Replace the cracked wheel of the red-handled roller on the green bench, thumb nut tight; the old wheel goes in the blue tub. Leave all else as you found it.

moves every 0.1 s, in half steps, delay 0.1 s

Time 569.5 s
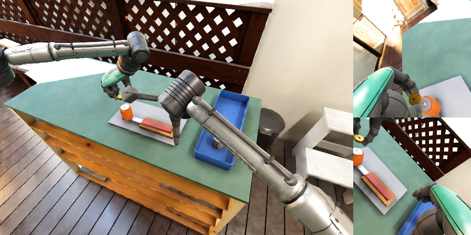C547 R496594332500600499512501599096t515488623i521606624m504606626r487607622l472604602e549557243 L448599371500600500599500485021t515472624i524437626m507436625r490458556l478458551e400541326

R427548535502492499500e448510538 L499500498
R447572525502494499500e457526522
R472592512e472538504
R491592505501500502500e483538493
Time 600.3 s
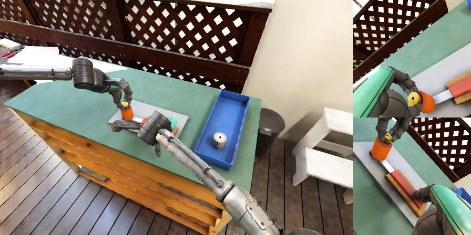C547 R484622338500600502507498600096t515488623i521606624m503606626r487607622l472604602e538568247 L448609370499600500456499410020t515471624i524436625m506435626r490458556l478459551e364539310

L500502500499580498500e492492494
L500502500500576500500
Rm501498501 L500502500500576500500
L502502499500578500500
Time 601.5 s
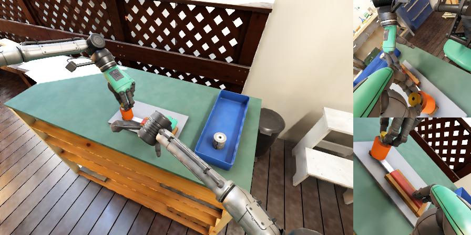C547 R485622338500600502507498600096t515488623i521606624m504606625r487607622l472604602e538568247 L448609370501600500438500578020t516472624i523437625m507437625r489457556l478459551e397543325

L500500500499616503500t500486497i499505499m499506498
L500500500499590503500t500494498i500502499m500503499
Rm500498501 L500500500499556504500t499500500i500500499m500499500
L500500500501526504500t499501500i500499500
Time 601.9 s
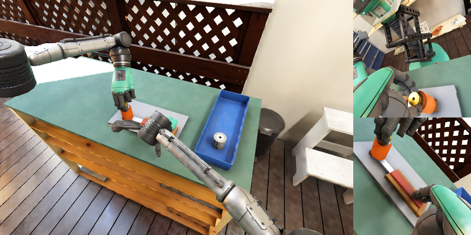C547 R485622338500600502507498600096t515488623i521606624m504606625r487607622l472604602e538568247 L448609370501600500503500600021t517472624i524436625m506437625r489457556l478459551e414544326

Lt499501500i500498500m500498500
L499500503501502502500t499501500i500498501m500497500
Lt499503500i500496500m500496500
L500500500t499505500i500495500m500494500r500502504l500500503
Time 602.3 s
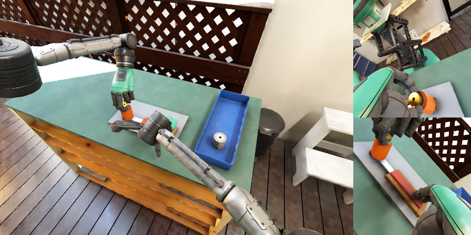C547 R484622338500600502507498600096t515488623i521606624m504606625r487607622l472604602e538568247 L448609370500600500511500599026t516475625i524434625m506434625r489457556l478459551e415544326

Lt499504500i500495500m500495500l500501503
Lr500502507l501502506
Lr500500504
L501500502500468500500r500500504l500500503
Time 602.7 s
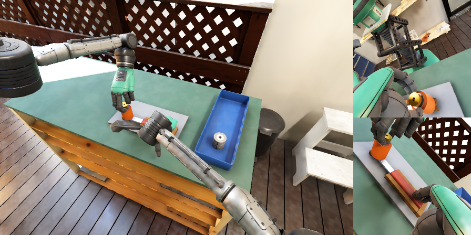C547 R484622338500600502507498600096t515488623i521606624m504606625r487607622l472604602e538568247 L448609370500600500511500599035t515479625i524428625m506428625r490459561l478460556e415544326

L500502500502422499500l500500502e437496503
L498502501502392499500r500500502
L496500501500384500500r500500502
L498498501499382498500l501500501e370490476
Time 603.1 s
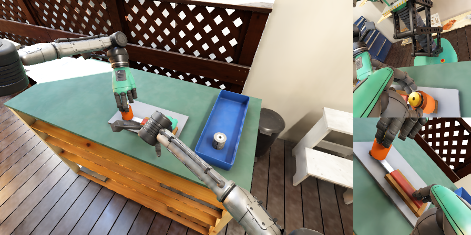C547 R485622338500600502507498600096t515488623i521606624m504606625r487607622l472604602e538568247 L448610370499600501457499590036t515479625i524428625m506428625r490459564l478461559e398544325

L500498500501382497500r500501501
L502498499501382497500
L499500498501382497500
L500498500501392497500
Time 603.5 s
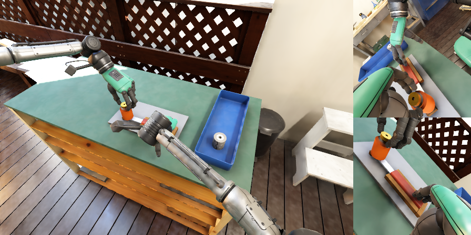C547 R484622338500600502507498600096t515488623i521606624m504606625r487607622l472604602e538568247 L448610370499600500404499528036t515479625i524428625m506428625r490460566l479461559e374541317

L500498500502404499500e440480464
L502500499502414499500
L502500499501420497500
L502500499499422498500
